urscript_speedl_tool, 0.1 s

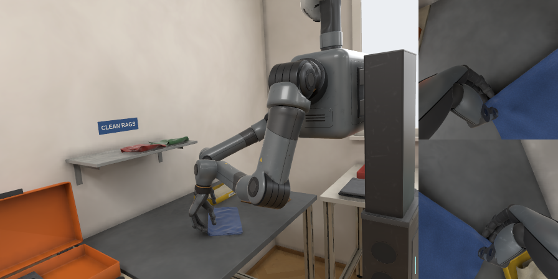R -33 463 1264, 46 89 -2, -89 46 4, 21, tips 17 28 123, 25 65 125, 6 66 124, -14 63 120. L -39 466 1044, 46 89 -1, 89 -46 -3, 21, tips 17 -28 124, 25 -66 125, 6 -66 124, -14 -62 121. Base. Camera 502, -1 13 99, 100 8 0

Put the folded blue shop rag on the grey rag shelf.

speedl(in_tool([0.000, 0.000, 0.000, 0.00, 0.00, 0.00]), a=5) # right
rq_move(201) # right
set_thumb([0.000, 0.000, 0.000]) # right
set_index([0.000, 0.000, 0.000]) # right
set_middle([0.000, 0.000, 0.000]) # right
set_ring([0.000, 0.000, 0.000]) # right
speedl(in_tool([0.000, 0.000, 0.000, 0.00, 0.00, 0.00]), a=5) # left
rq_move(200) # left
set_thumb([0.000, 0.000, 0.000]) # left
set_index([0.000, 0.000, 0.000]) # left
set_middle([0.000, 0.000, 0.000]) # left
set_ring([0.000, 0.000, 0.000]) # left
set_base([0.000, 0.000, 0.00])
